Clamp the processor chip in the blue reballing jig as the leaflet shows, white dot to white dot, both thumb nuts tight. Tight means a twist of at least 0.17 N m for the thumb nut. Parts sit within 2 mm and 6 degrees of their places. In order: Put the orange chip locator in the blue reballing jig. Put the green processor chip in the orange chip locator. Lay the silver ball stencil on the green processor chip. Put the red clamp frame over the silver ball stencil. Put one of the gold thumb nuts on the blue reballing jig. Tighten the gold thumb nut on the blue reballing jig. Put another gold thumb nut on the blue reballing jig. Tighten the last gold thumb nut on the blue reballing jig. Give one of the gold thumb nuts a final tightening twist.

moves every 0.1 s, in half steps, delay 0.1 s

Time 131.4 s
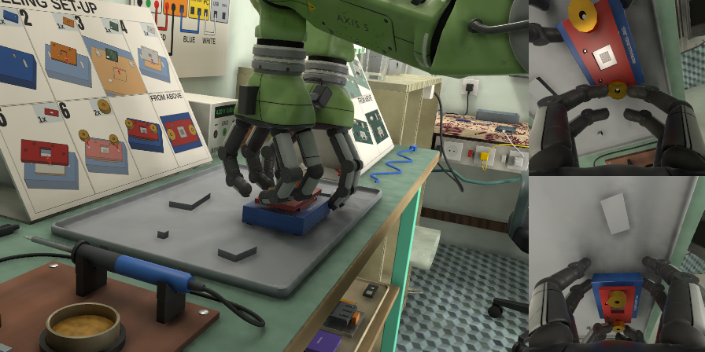C514 R519550429494599488591500459071t518456647i518544646m482545646r482455646e600488424 L505546402500600500566500425021t518520631i518482631m482483631r482517631e560492348

Li500499499m500505500r500495500
Lm500505500r500495500
Lm500505500r500495500
Lm500505500r500495500
Lm500505500r500495500
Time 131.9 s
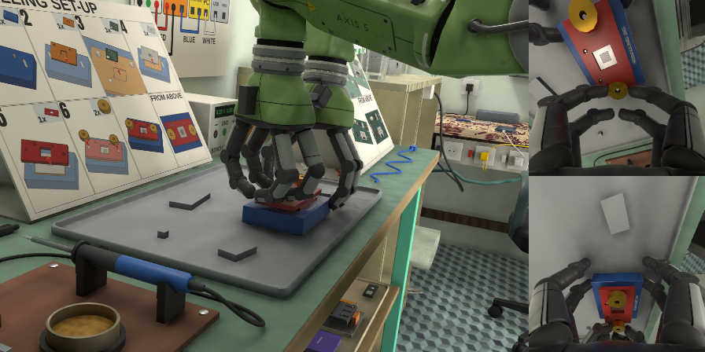C514 R519550429494599488591500459071t518456647i518544646m482545646r482455646e600488424 L505546402500600500566500425024t518521631i518482630m482490631r482509631e560492348

Lt500494499i500504499m500503498r500497498
Lt500488495i500513494m500511492r500489492
Lt500484492i500520488m500518486r500482486
Lt500484492i500522487m500519486r500481486
L502498499t500484492m500520486r500480486
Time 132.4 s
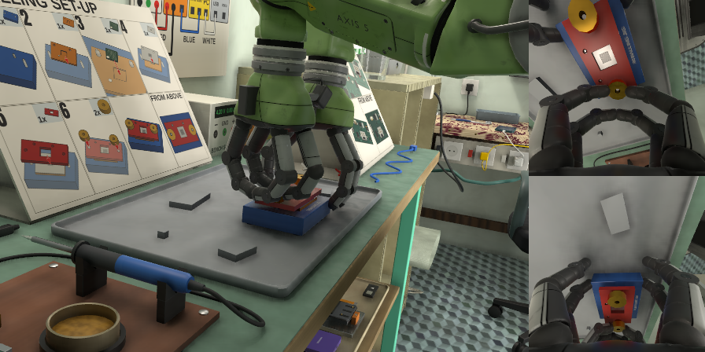C514 R519550429494599488591500459071t518456647i518544646m482545646r482455646e600488424 L505546402500600500566500425017t518517630i518483630m482494629r482506629e560492348

L500498500500512500500i500523486
L498498505500540500500t500485491
L496500509500566500500
L497500511500582500500
L498500513500590500500
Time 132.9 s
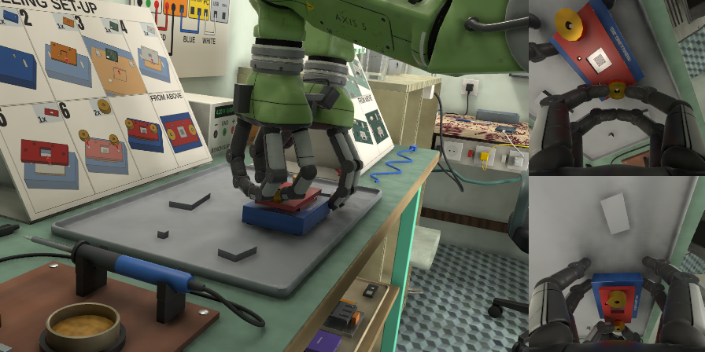C514 R519550429494599488591500459071t518456647i518544646m482544646r482455646e599488424 L504546402500600500545500411017t518516631i518483631m482494630r482506630e559491349

L500500513500592500500
L502500512500592500500
L505500513500592500500
L507498512501586502500
L507498508501570502500
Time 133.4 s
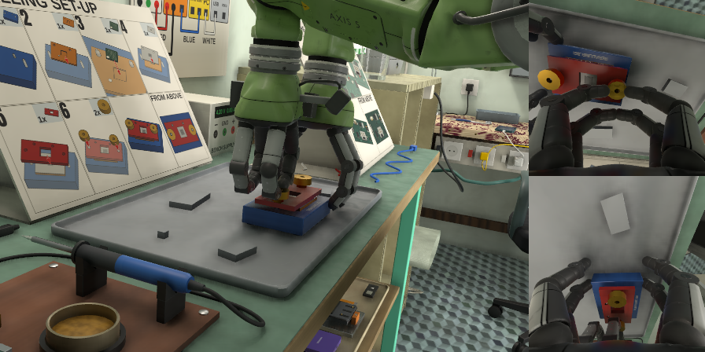C514 R519550429494599488591500459071t518456647i518544646m482545646r482455646e600488424 L504546406500600500465500406017t518516631i518483631m482494630r482506630e558490351

L505500504500546500500
L503500501500522500500
hold
hold
L505498502500528500500
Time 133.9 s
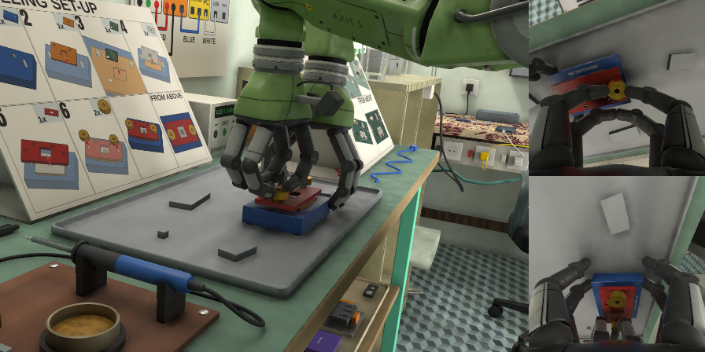C514 R519550429494599488591500459071t518456647i518544646m482544646r482455646e599488424 L505546408500600500433500426017t518516631i518483631m482494630r482506630e558489352

L509498504500558500500
L510500506500570500500
L511500503500564500500
L507498501500540500500
hold
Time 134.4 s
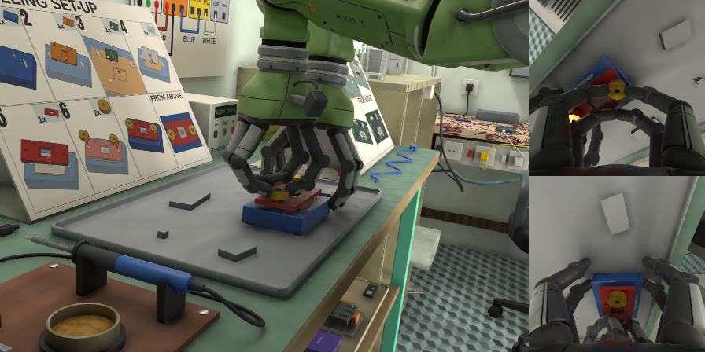C514 R519550429494599488591501459071t518456647i518544646m482544646r482455646e600488424 L507546409500600500408500461017t518516631i518483631m482494630r482506630e558489352

hold
hold
hold
L506498499501530502500
L509498500501558502500
L512498498500570500500
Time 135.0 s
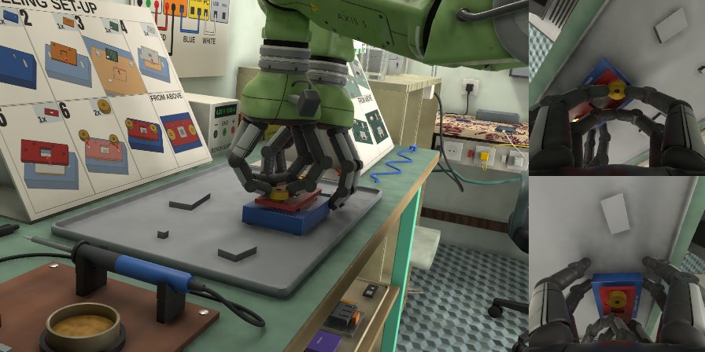C514 R519550429494599488591500459071t518456647i518544646m482545646r482455646e600488424 L507546409500600500403500474017t518516631i518483631m482494630r482506630e559489352

L511498499500564500500
L508500498500542500500
hold
hold
hold
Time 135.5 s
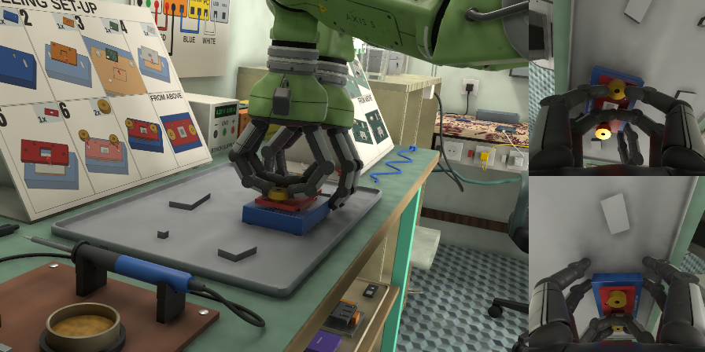C514 R519550429494599488591501459071t518456647i518544646m482544646r482455646e599488424 L509546409500600500401500517017t518516631i518483631m482494630r482506630e560489351

L505498497500528500500
L509498495500558500500
L511498494500570500500
L510498493500564500500
L506498494500542500500
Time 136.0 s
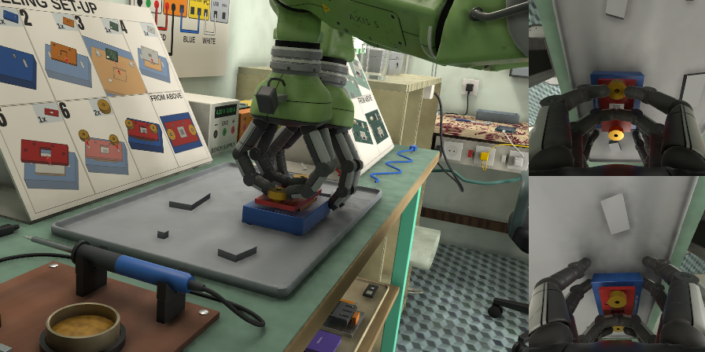C514 R519550429494599488591500459071t518456647i518544646m482544646r482455646e599488424 L511546409500600500415501553017t518516631i518483631m482494630r482506630e561489350

hold
hold
hold
L503498494501528502500
L506498490501558502500
